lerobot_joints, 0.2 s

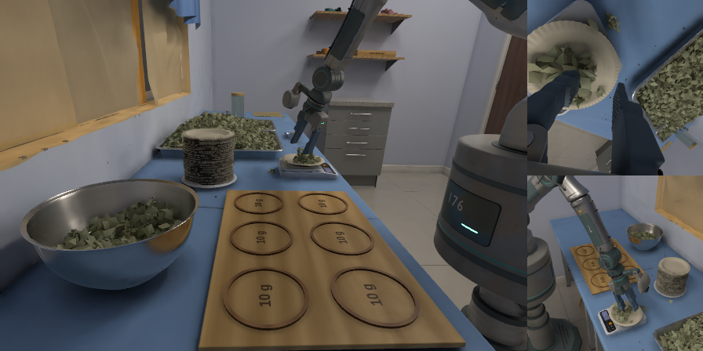R joints 51 47 105 -1 1 91, 440 -513 107, 29 -37 -88, 55 -69 47, 54. Torso joints 221. Base. Camera 617 531 342, -6 -94 -33, -100 5 3
{"j1.pos": 51.4, "j2.pos": 46.6, "j3.pos": 104.5, "j4.pos": -1.1, "j5.pos": 0.7, "j6.pos": 91.0, "grip.pos": 60, "t1.pos": 220.7, "forward.pos": 0.0, "left.pos": 0.0, "turn_left.pos": 0.0}

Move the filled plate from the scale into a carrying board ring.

{"j1.pos": 51.4, "j2.pos": 48.1, "j3.pos": 98.0, "j4.pos": -0.1, "j5.pos": 11.8, "j6.pos": 90.0, "grip.pos": 80, "t1.pos": 220.6, "forward.pos": 0.1, "left.pos": -0.2, "turn_left.pos": 0.0}
